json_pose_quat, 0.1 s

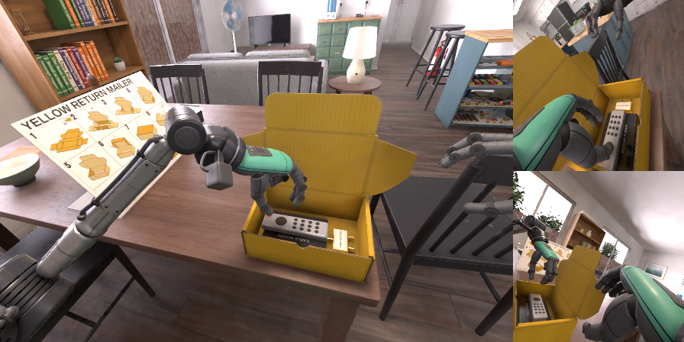R 541 -165 944, 21 72 -66, 49 51 71, 58, tips 15 10 124, 21 83 125, 4 83 125, -13 84 122, -28 86 109. L 510 100 875, 5 -14 -99, -61 78 -14, 38, tips 15 -20 125, 24 -73 125, 6 -74 125, -10 -40 66, -22 -39 60. Base. Head 18 22. Camera 208 29 1187, 75 29 -60, 30 -95 -8
{"right": {"position": [0.541, -0.165, 0.944], "rotation": [0.009, -0.277, -0.869, -0.411], "gripper": 0.058, "thumb": [0.015, 0.010, 0.124], "index": [0.021, 0.083, 0.125], "middle": [0.004, 0.083, 0.125], "ring": [-0.013, 0.084, 0.122], "little": [-0.028, 0.086, 0.109]}, "left": {"position": [0.510, 0.100, 0.875], "rotation": [0.000, 0.323, -0.943, 0.076], "gripper": 0.038, "thumb": [0.015, -0.020, 0.125], "index": [0.024, -0.073, 0.125], "middle": [0.006, -0.074, 0.125], "ring": [-0.010, -0.040, 0.066], "little": [-0.022, -0.039, 0.060]}, "base": [0.000, 0.000, 0.000], "head": [0.313, 0.385]}

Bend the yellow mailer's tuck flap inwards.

{"right": {"position": [0.550, -0.154, 0.955], "rotation": [0.014, -0.291, -0.829, -0.478], "little": [-0.027, 0.086, 0.109]}, "left": {"position": [0.509, 0.116, 0.874], "rotation": [-0.002, 0.247, -0.965, 0.089], "thumb": [0.015, -0.021, 0.125], "index": [0.024, -0.074, 0.125], "middle": [0.006, -0.073, 0.126], "little": [-0.021, -0.040, 0.060]}}
